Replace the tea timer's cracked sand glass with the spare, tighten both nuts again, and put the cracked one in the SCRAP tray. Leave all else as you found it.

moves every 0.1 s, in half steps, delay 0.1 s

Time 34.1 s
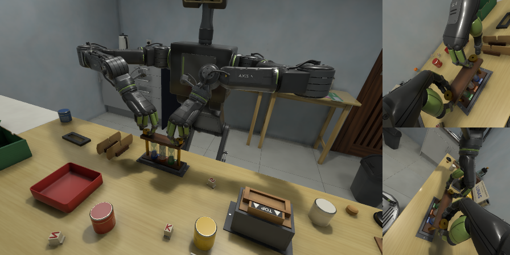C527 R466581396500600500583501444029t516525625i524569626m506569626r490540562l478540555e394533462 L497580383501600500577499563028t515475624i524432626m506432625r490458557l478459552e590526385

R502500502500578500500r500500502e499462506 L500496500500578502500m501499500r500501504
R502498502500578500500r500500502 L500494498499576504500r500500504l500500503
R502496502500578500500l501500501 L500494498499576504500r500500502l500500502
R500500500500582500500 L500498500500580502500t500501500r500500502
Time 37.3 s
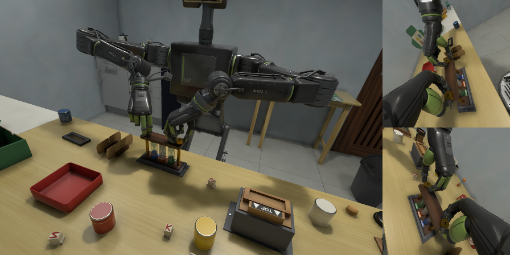C527 R466581396500600500531500405018t516530624i524562626m506563626r490541557l479540552e397518460 L497581383500600499600500502019t515469624i523436625m507436624r490458557l478458551e596533387

R500498502500428500500 L502502502500428498500
R498498500500428498500i498492498r499501499l500501499 L500502502500428498500
R500498498500426498500e499546487 L500504500500428498500
R500498500498426500500e502568480 L502504500501426496500
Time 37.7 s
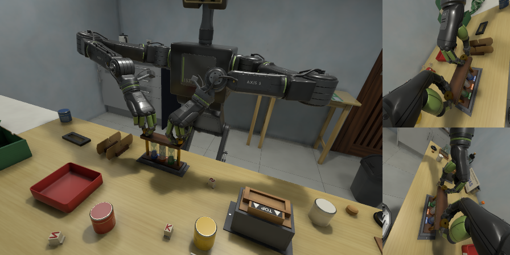C527 R466581396500600501575501434018t516530625i524562626m506563626r490542556l478541551e395521464 L496580383499600500584501554018t514469624i523436625m507436624r490458556l478458551e595532387

R502498502498416500500 L502504500499416496500
R500498502500402500500 L502504500499402496500
R500498500500392500500e548558430 L504504499499392496500
R500498500500390498500t499513496i499493498m500493498 L504504499499390496500i499504499m499504499r500499500e390474489
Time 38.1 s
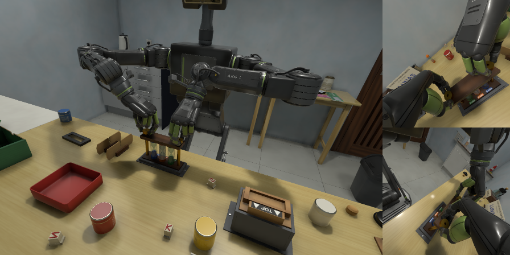C527 R465581396499600500600501495018t516530625i523562626m506563626r490543556l478542551e398533456 L496580383499600500534500594018t515469624i523436625m507436624r490458556l478458551e582532383

R500500502500422498500t500506498i500497499m500497499 L504504499499420496500t501495499i500502500m500502500e416460499
R503498503500466502500t500499500i500501500m500501500 L506502499499464496500t500501500i500499500m500499500r500501500e463466502
R503496503t500498500i500503500m500503500 Lt500502500i500497500m501497500r500501500
R502496502500502502500t500496500i500505500m500505500 L506500501501500496500t500502500i500496500m500496500e498482502
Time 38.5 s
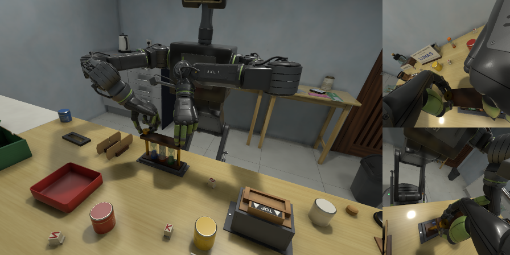C527 R466581396500600500592500539021t516528625i524563626m506564626r490543556l478542551e406539445 L496580383499600499490501599021t514472624i524435625m506436624r490458556l478458551e566525382

R502496500500534500500t500495500i500507500m500506500r500498502l500499501 L504496501500532498500m500498500e526480503
R500496500500578502500t500497500i500504500m500503500r501497504l501498505 L500496502502576500500i500499500
R501496504500602502500t500499500r500499506l500499504e446486570 L501496504502602500500
R503496505498608500500t500501500r500500504l500500504 L503496503502608502500
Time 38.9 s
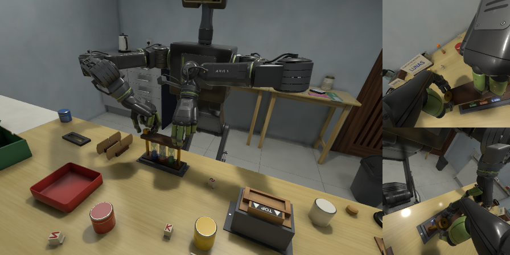C527 R465581396499600501600501503031t515524625i524569626m506570626r490540559l478540554e402538450 L496581383500600500525500597026t515474624i524432625m507433624r490458556l478458551e573522382

R503496503498600500500r500500502l501499504 L503496503499602504500r500500501l500500501
R502498500500588500500r500500502e479456539 L502496500499590504500t500501500m500499500r500500503l500502504
R502498500500582500500r500500502l501499503 L500496500502582502500i500499500m500499501r500501503l500501503
R502498502500580500500r500500502 L500496500502580502500t501502500r500501507l501502505
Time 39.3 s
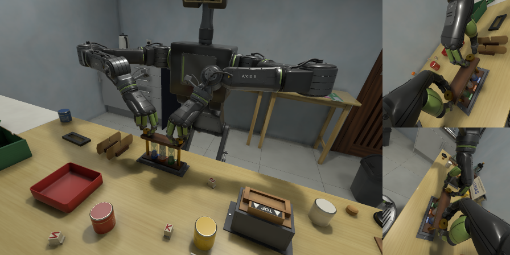C527 R466580396499600500578501437030t516524625i524569626m506569626r490540563l479539558e394532462 L497580383501600500583500556026t514474624i524432625m507432624r490458558l478460553e592525386

R502500502500578500500r500500502e505474495 L498496500499578504500l500500503
R500498500500578500500r500500502 L498494498499576504500m500499500l500500503
R500498500498578500500 L500496500500576502500r500500502l500500502e491534494
R502498500498580500500 L500496500500580502500
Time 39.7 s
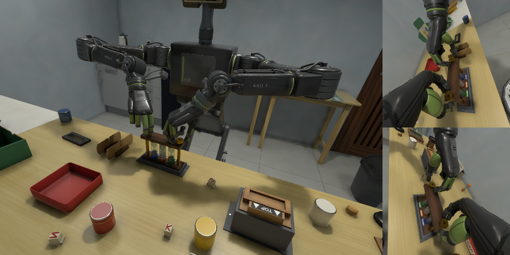C527 R466581396500600501531501405030t516525625i524569626m506569626r490540566l479539560e394526462 L496580383500600500600500502029t515475624i524431625m507431625r490459564l478460557e597527387

R502498500500584500500 L500498502498584502500r500501501
R502498500500596500500e555488426 L500498502498596502500l501500501e439558481
R500498500500608502500t500503499i500497499m500498499 L501498504500606500500m500501500r500500501
R500500500502612502500t499502500i500498500e582486415 L503500505500612500500t500495499i500502499m500503499r500500499
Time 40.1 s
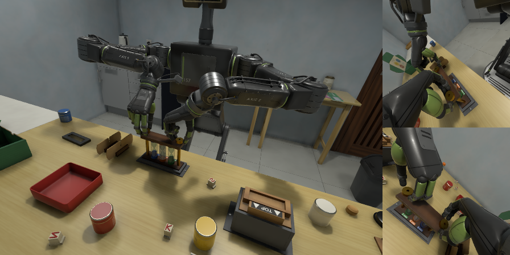C527 R466581396501600500465500406030t516525625i524569626m506569626r490540566l479539560e402524451 L496580383500600500580500440029t515475624i524431625m507431625r490460566l479460559e589537384

R502500502502602502500t499505500i500494500m500494500e583466430 L502498502498602502500t500496500i500505500m500505500r500500501
R502500502500560502500t500501500m500495500e553462462 L500500502498562500500i500504500l500501501
R502500502t500499500i500494500m500495500e523470489 Lt500498501i500503501m500499501
Ri500494500m500499500e508480500 L502500502t500501500i499500500m500501500
